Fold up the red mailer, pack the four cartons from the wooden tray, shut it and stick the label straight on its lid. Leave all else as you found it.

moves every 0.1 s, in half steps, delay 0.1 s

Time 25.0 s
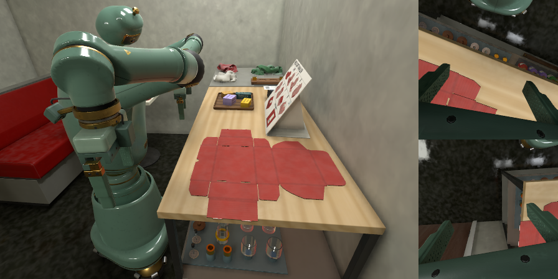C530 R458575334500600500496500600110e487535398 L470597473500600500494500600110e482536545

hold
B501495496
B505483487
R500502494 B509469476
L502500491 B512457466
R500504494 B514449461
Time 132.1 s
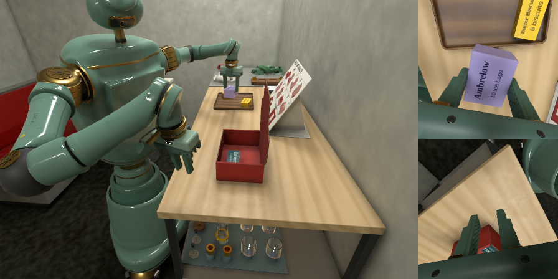C530 R483596372510598518413500550026e415567335 L529597541500600501592500460056e477552588

L495496360497490500500
L495494360497490500500
L495492360497490500500
L495490360497488500500
L495492360498488499500e597464396
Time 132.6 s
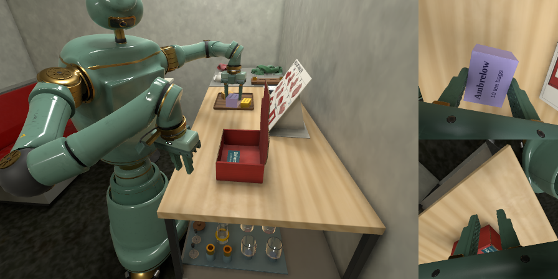C530 R483596372510598518413500550026e415567334 L529596504500600500595500468056e506544570

L494492362498488499500e586464384
L494494362498488499500
L491498359497488500500
L489502360497488500500
L487506363498490499500
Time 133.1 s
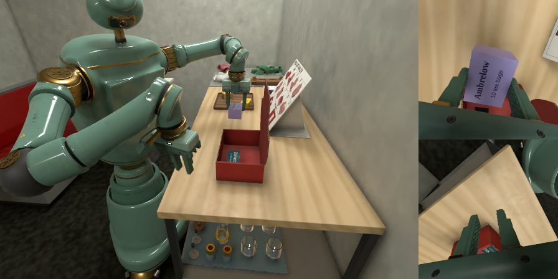C530 R483596372510598518413500550026e415567335 L528595467500600501598500479056e525537536

L486508371498490499500
L487512385497492500500
L491532428
L494556471
L498570496
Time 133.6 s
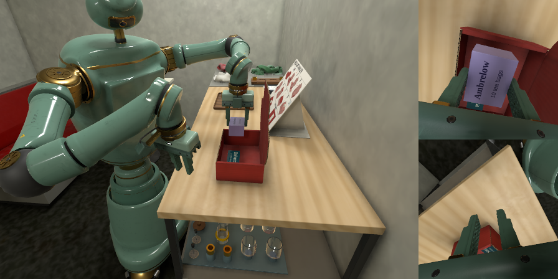C530 R483596372510598518413500550026e415567335 L526599441499600501599501485056e529538514

L499572502
L497562500
L497550500
L499538502
L499530502500500500514
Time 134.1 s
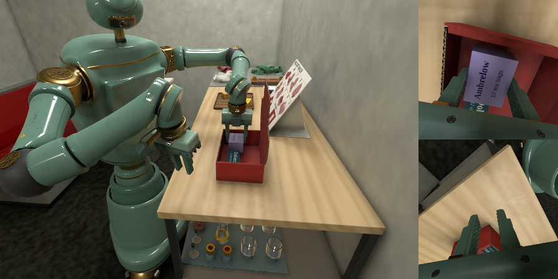C530 R483596372510598518413500550026e415567334 L525617440499600500599501486056e529550512

L499516502500500500509
hold
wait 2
L500500500
hold
hold
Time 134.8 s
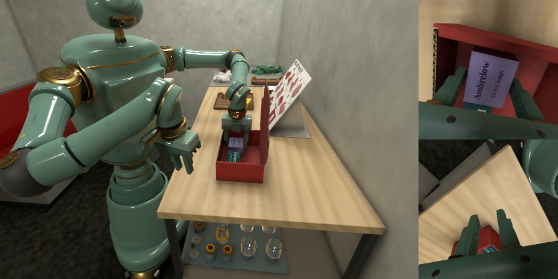C530 R483596372510598518413500550026e415567335 L525620440500600500599500486065e529551512

hold
hold
hold
L497498500
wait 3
L500470500
L500438500
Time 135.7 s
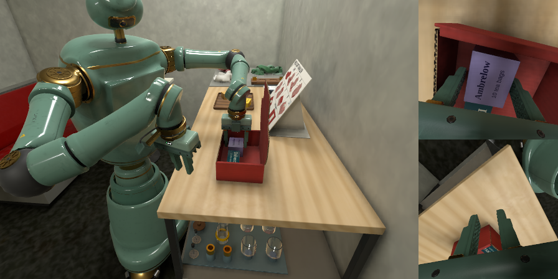C530 R483596372510598518413500550026e415567335 L525618440500600500599500486065e529550512

L500416503
L501410511500500500519
L506424548498496499500
L509448587498492499500
L502478619497490500500
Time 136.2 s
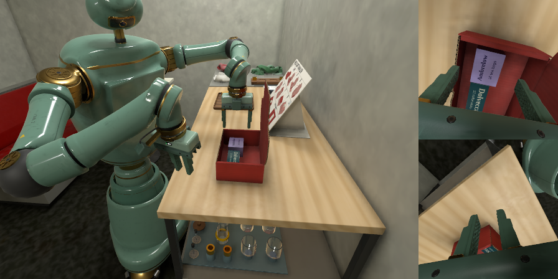C530 R483596371510598518413500550026e415567335 L526600447501600499599499487084e529539518

L496500632496486502500
L493508638493484502500
L495508636494486500500
L496508638494486500500
L499508638496486502500
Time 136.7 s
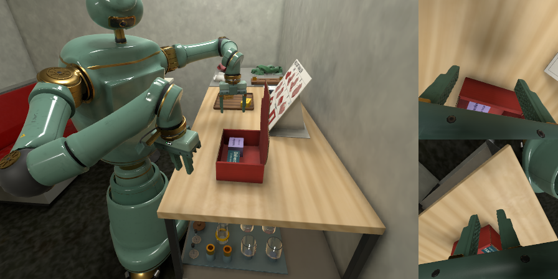C530 R483596372510598518413500550026e415567334 L525599482502600493600498499084e518542554

L502506637497486500500
L502506637497486500500
L503508639497486500500
L503508639497488500500e374530568
L506506638497488500500e380534549
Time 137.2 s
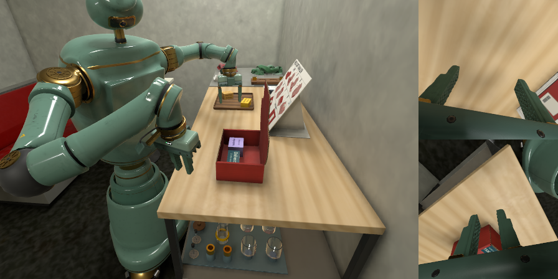C530 R483596372510598518413500550026e415567334 L526601522503599487599498513084e480551587

L508506637497488500500e390532534
L506508638497488500500e405526520
L506508641497490500500e420520512
L506508641497490500500e437520506
L506508641500490500500e456518501
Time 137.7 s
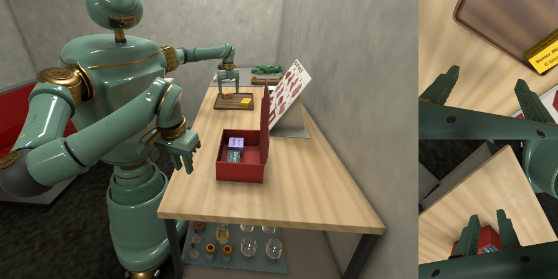C530 R483596372511598518413500550026e415567334 L527603558505598483597499523084e456558591

L505508640500490500500e472518499
L505508640499490502500e484512500
L503508639497490500500e498508499
L503508633498492499500e510502501
L504506610501494498500e518504497
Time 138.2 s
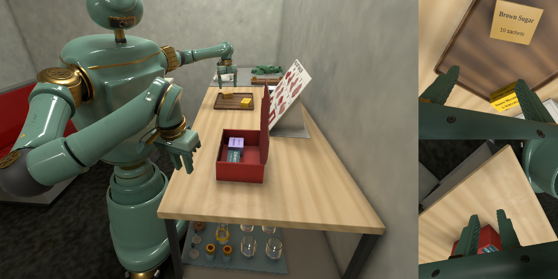C530 R483596372510598518413500550026e415567334 L528605594506598479595500530084e453561591

L503504582503496500500e520500499
L500502545e511498499
L498500517503498500500e503500500
Le500502500
hold
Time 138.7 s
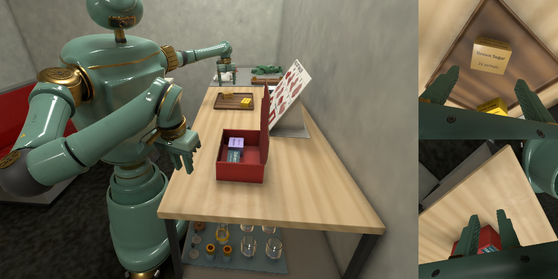C530 R483596372510598518413500550026e415567334 L528605604507598480595500532084e456561591

L499504502
L499520502
L499538502500498500500
L499550502
L499554502500498500500e501524496
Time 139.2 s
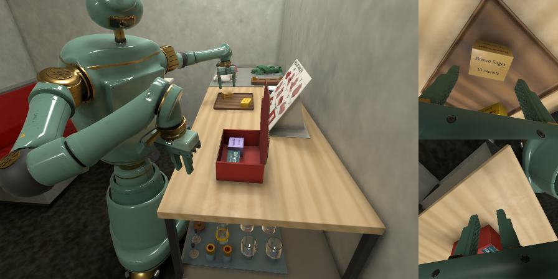C530 R483596372510598518413500550026e415567335 L528611605507598480594500533084e456562591

L498550499e500526494
L498542499500500500477e500522494
L500524500
hold
L499504502
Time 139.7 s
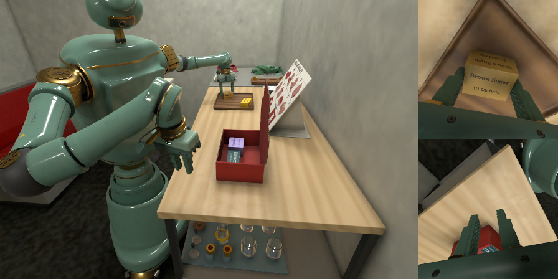C530 R483596372511598518413500550026e415567335 L528621604507598480594500534066e456567590

hold
hold
L499476502500500500490
L499444502
L500412500e499466507
L500402494500498500500e503462508
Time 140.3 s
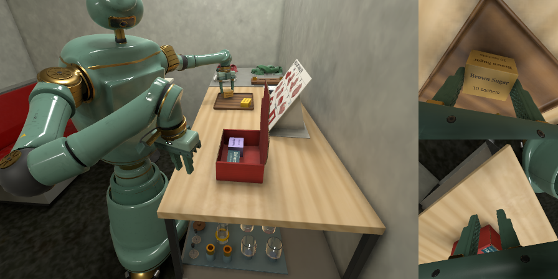C530 R483596372510598518413500550026e415567335 L528616605507598480594500534065e456565590

Re500500500 L499412467500494500500e493462508
L498432432500490500500e482468505
L496462395500486500500e480480504
L496484371499484502500e482486503
L494496362497482500500e490486502
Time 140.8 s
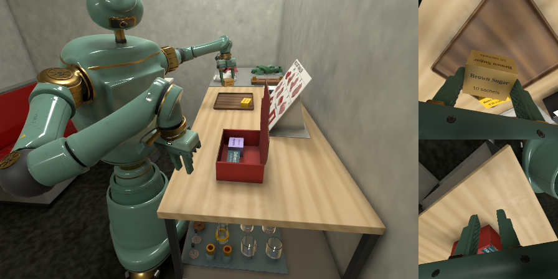C530 R483596372510598518413500550026e415567334 L528596592509598482592499540065e452557592

L494498359497480500500e502488501
L495498357497480500500e518488500
L495498357497480500500e531484501
L494498359497478500500e549482498
L492500360497476500500e566482494
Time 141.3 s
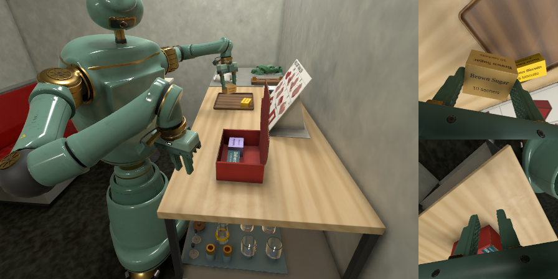C530 R483596372510598518413500550026e415567334 L528596555512598484583499556065e455553592

L492502360497474500500e584480486
L494500359498474499500e605482475
L494500359498474499500
L494500359497474500500
L494502359497472500500
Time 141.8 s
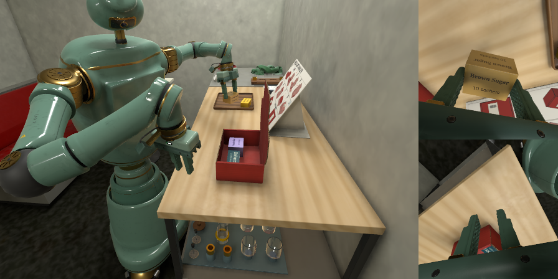C530 R483596372510598518413500550026e415567334 L527596514516598488565499576065e487548583

L496502359498470499500e639494399
L498502360498468499500
L499500361498466499500
L499502361497466500500
L502500361498466499500
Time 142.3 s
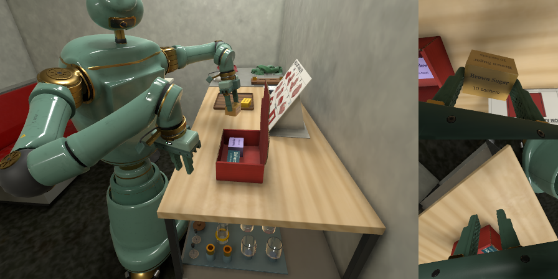C530 R483596372510598518413500550026e415567334 L527597481518598492544499590065e515546558

L507500362498464499500
L509500362497466497500
L510498370497476497500
L512498380498488499500
L514500387498496499500
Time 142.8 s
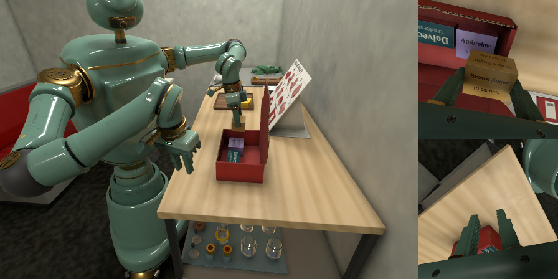C530 R483596372510598518413500550026e415567334 L530598442520598498515499599065e529541512

L514502387
L513502389
L512506396497500497500
L508530427
L505554461
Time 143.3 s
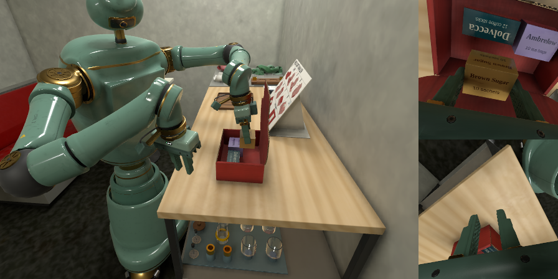C530 R483596372510598518413500550026e415567334 L533599416520598498514499599065e525543490

L502568486
L500570497
L500562500
L499550502
L499538502
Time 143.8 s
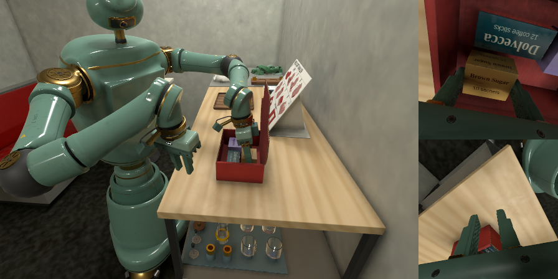C530 R483596372510598518413500550026e415567334 L534617411520598497514500599065e523555485

L499530502500500500514
L500516500500500500509
hold
L499500502
hold
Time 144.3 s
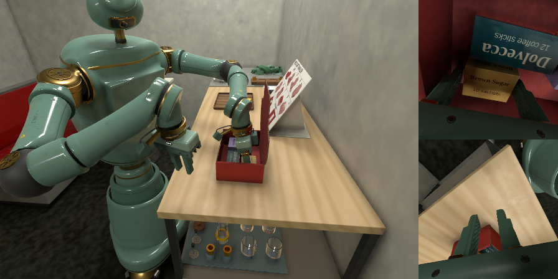C530 R483596372510598518413500550026e415567334 L534622411521598497514500599074e523557485

hold
hold
L500472500
L500442500
L500418503
L501414511500500500512
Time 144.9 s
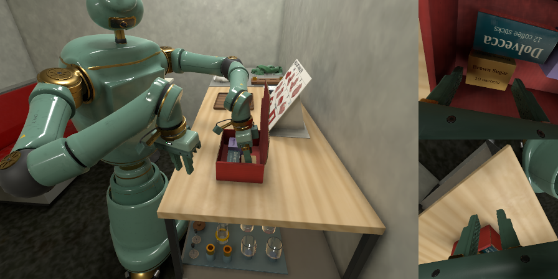C530 R483596372510598518413500550026e415567334 L534612411521598497514500599074e524551486

L506428545
L511450581502500501526
L516468612
L515480625
L513488631502502501500e510498631
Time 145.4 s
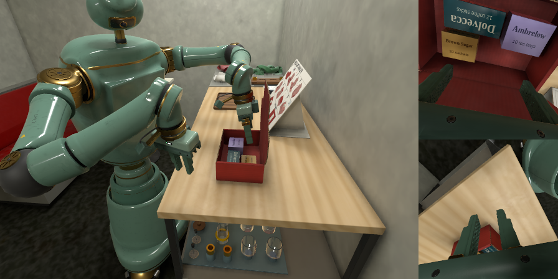C530 R483596372510598518413500550026e415567334 L537599433521598497514500599101e529543508

L512496632502504501500e500510633
L510500634502504501500
L510502634502506501503
L513500631502508501500
L513502631502506501500
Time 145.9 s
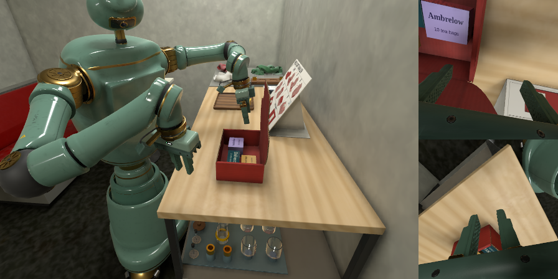C530 R483596372510598518413500550026e415567334 L540599467521598495520501598104e524545543

L514504632503506500500
L517506632503508500500
L518506631502508501500
L520508632502506501500
L520510632502506501500
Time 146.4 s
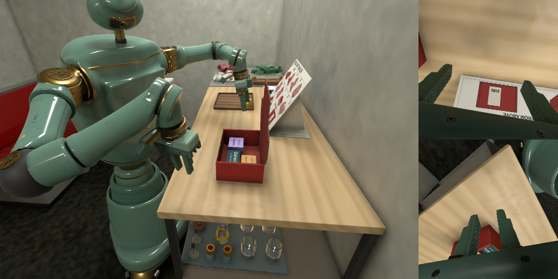C530 R483596372510598518413500550026e415567334 L544600499520598494526501597104e508548568

L521508630503508500500
L521510628503508500500
L521512628503506500500
L521512628502506501500
L521512628500506500500e438500528
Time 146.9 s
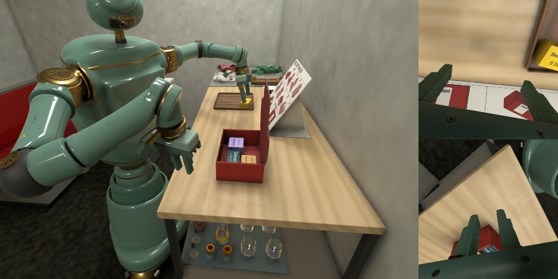C530 R483596372510598518413500550026e415567334 L549603533519598493532500595104e485548584

L520514626501506498500e450506520
L519514618501506498500e465508512
L513512594
L509510566503504500500
L507502535503502500500
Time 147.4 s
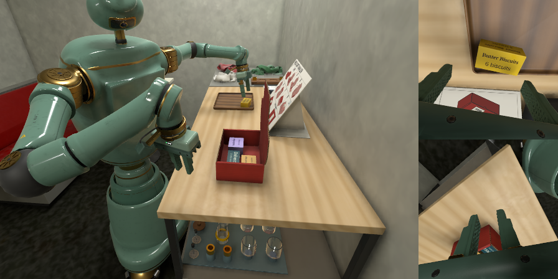C530 R483596372510598518413500550026e415567334 L553607564519598492537500593104e472548589

L502500513
hold
hold
hold
L498498499
L498510499
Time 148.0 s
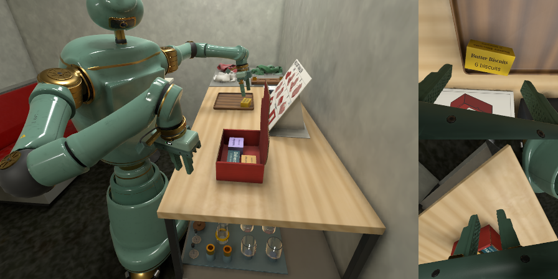C530 R483596372510598518413500550026e415567334 L553607565519598492537500593104e472548589

L500528497500498500500
L500544497
L498550499500498500500
L499552502
L500546500
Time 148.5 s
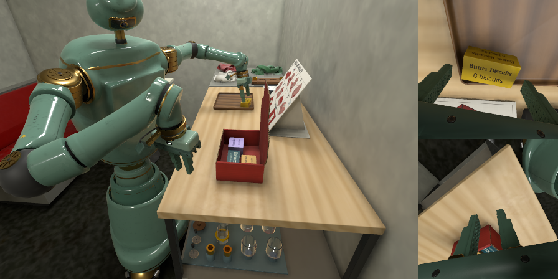C530 R483596372510598518413500550026e415567334 L554617565519598493536500593104e474549589

L498532499498500499476
L497514500
hold
hold
L500500500
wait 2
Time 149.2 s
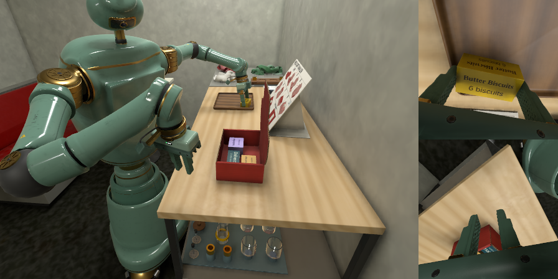C530 R483596372510598518413500550026e415567334 L554622565519598492536500593084e475549588

L500474500500500500490e492508503
L500444500
L500418500
L500408494
L497410473500498500500
